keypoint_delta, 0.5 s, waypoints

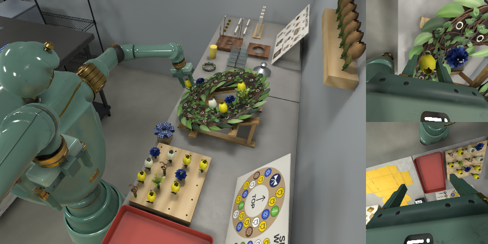R -273 538 286, 0 100 0, 35 0 94, 110. L 19 864 1045, 34 93 -12, 88 -36 -31, 47. Base. Camera 971, -1 75 67, 100 1 0

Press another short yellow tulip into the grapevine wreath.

R500500500 L485466504 B500500500
